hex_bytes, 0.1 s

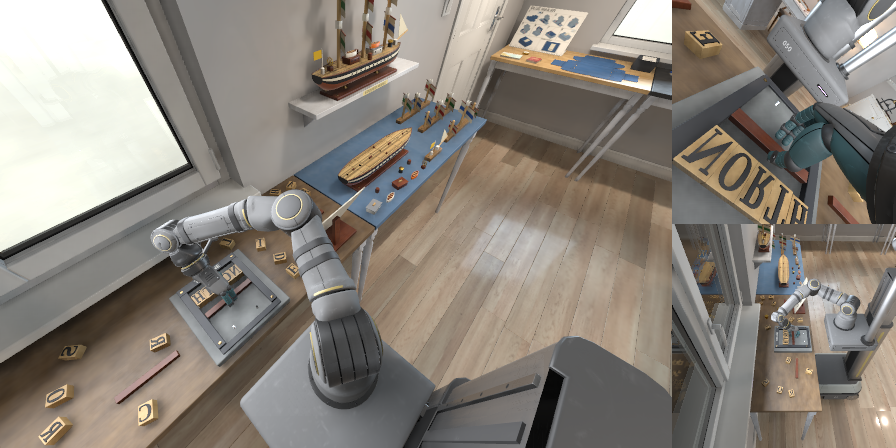R -295 657 303, 0 100 0, 75 0 -66, 19, tips 12 24 104, 18 55 105, 3 55 105. Base. Head -48 50. Camera 698, 0 76 65, 100 0 0

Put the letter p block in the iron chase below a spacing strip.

7F68717F4800800800C2A8047F1800800800800800800800800800800800800
